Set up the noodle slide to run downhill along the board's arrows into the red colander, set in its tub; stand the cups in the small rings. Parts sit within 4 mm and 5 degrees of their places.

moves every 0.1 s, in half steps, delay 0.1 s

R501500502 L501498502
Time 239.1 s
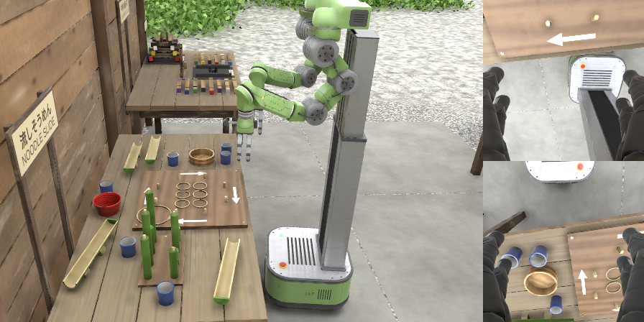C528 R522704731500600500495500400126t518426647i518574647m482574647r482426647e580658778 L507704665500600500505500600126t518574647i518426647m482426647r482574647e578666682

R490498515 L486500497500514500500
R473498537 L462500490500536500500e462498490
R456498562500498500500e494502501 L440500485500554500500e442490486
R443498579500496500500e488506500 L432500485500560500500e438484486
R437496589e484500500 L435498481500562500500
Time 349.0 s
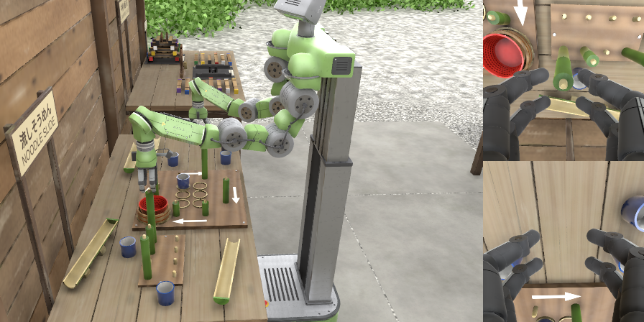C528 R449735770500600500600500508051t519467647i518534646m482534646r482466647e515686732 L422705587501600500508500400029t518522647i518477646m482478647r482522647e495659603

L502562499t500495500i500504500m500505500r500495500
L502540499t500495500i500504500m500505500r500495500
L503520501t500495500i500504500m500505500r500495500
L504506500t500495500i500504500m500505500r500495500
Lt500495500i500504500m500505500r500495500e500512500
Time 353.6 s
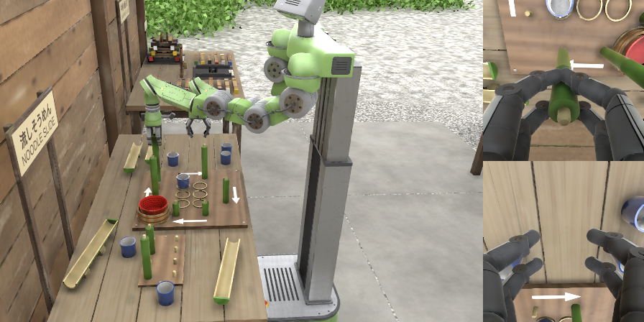C528 R449735770500600500600500508051t519467647i518534646m482534646r482466647e516685732 L411706680500600500508500400000t520502645i518493645m482495644r482505645e482648648

hold
hold
L504506495
L503516493
L504520495
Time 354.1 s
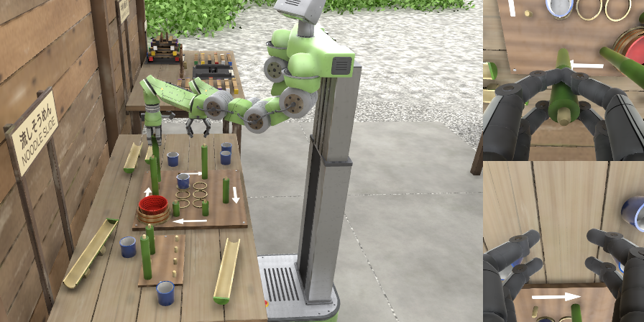C528 R449735770500600500600500508051t519467647i518534646m482534646r482466647e516685732 L411706679500600500508500400000t520502645i518493645m482495644r482505645e482649648

L503518498
L503520498
L503524498
L503524498
L505522497
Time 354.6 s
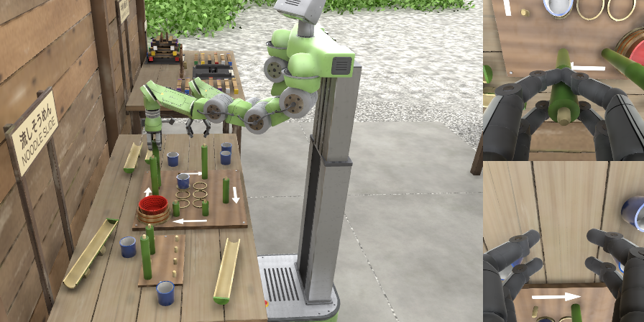C528 R449735770500600500600500508051t519467647i518534646m482534646r482466647e516685732 L411712679501600500508500400000t520502645i518493645m482495644r482505645e482652648

L503516498
L503512498
hold
hold
hold
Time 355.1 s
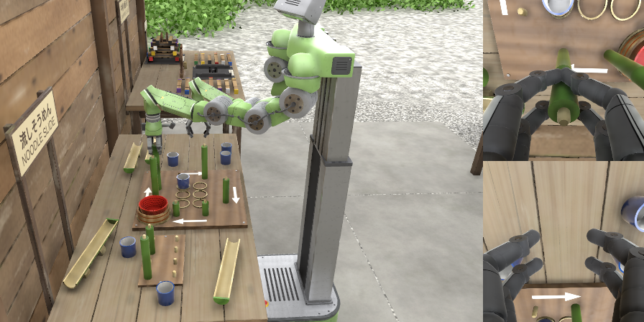C528 R449735770500600500600500508051t519467647i518534646m482534646r482466647e516685732 L411716679500600500508500400000t520502645i518493645m482495644r482505645e482654648

Lt498478485i500532477m500533477r500466475
Lt499494495i500515491m500515491r500484490
Lt499514501i500493500m500491500r500509499
Lt499520502i500484502m500482502r500518501
Lt499518503r500518502
Lt499514502r500515502
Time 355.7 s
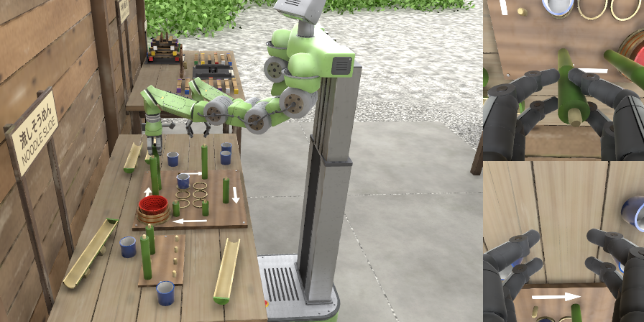C528 R449735770500600500600500508051t519467647i518534646m482534646r482466647e516685732 L411716679500600500508500400008t520512645i518488645m482489644r482512645e482654648

Lt498509501r500510501
Lt499502500r500502500
Lt500498500r500498500
hold
Lr500497500
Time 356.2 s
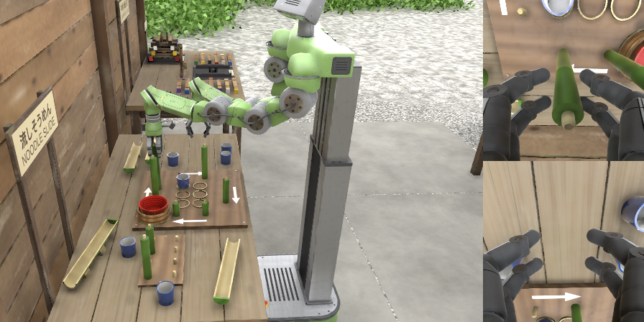C528 R449735770500600500600500508051t519467647i518534646m482534646r482466647e516685732 L411716679500600500508500400031t518524647i518477647m482478646r482525647e482654648

Lt500499500
hold
hold
hold
hold
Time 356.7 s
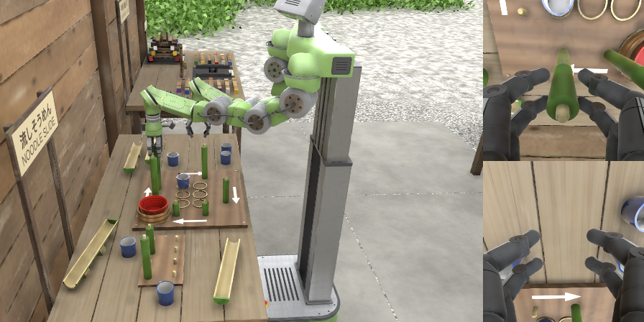C528 R449735770500600500600500508051t519467647i518534646m482534646r482466647e516685732 L411716679500600500508500400030t518523647i518477647m482478646r482523647e482654648

hold
hold
hold
hold
hold
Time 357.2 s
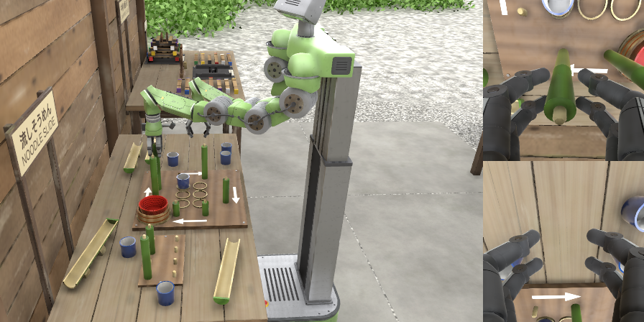C528 R449735770500600500600500508051t519467647i518534646m482534646r482466647e516685732 L411716679500600500508500400030t518523647i518477647m482478646r482523647e482654648

hold
hold
hold
hold
hold
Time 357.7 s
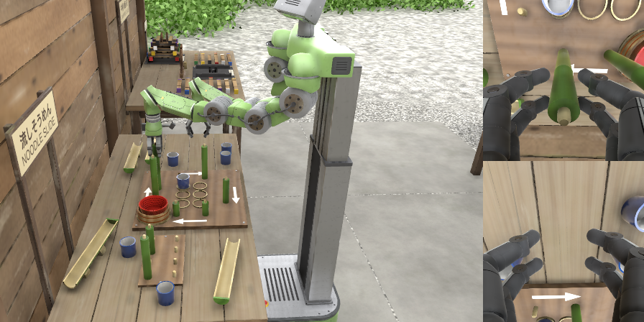C528 R449735770500600500600500508051t519467647i518534646m482534646r482466647e516685732 L411716679500600500508500400030t518523647i518477647m482478646r482523647e482654648

hold
hold
hold
hold
hold
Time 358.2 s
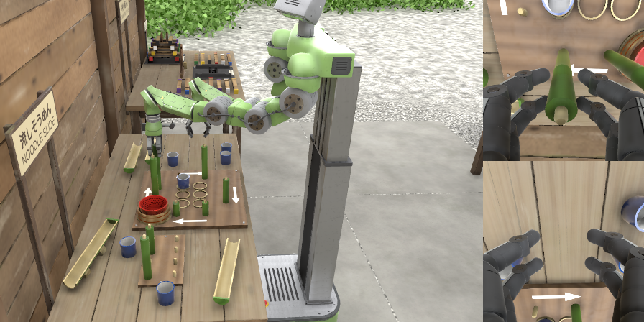C528 R449735770500600500600500508051t519467647i518534646m482534646r482466647e516685732 L411716679500600500508500400030t518523647i518477647m482478646r482523647e482654648

hold
hold
hold
hold
hold
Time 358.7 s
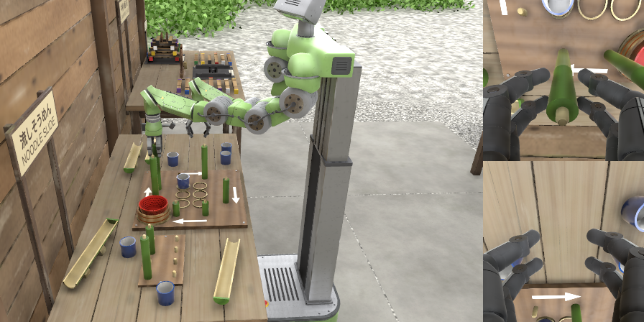C528 R449735770500600500600500508051t519467647i518534646m482534646r482466647e516685732 L411716679500600500508500400030t518523647i518477647m482478646r482523647e482654648

hold
hold
hold
hold
hold
